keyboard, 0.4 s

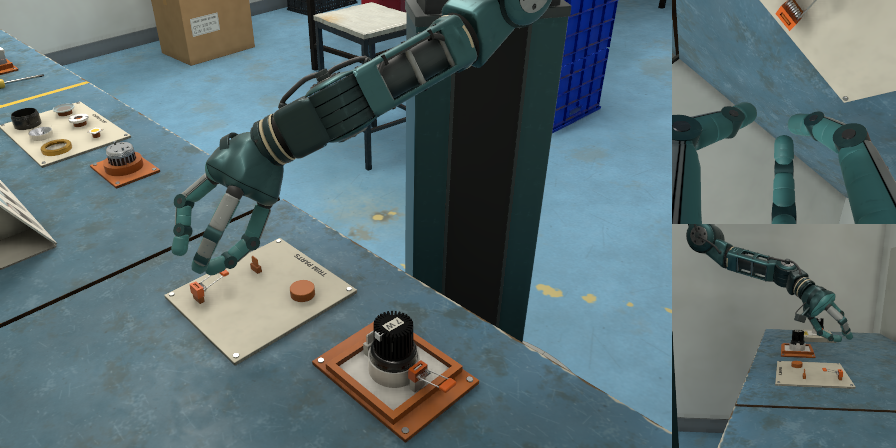R -183 441 619, -50 76 -42, 79 19 -59, 26, tips 0 -36 152, 12 7 153, -12 7 152. Base. Camera 555, -3 54 84, 100 5 0

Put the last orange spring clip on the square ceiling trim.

> a20 f47 w38 k5 e10 l8
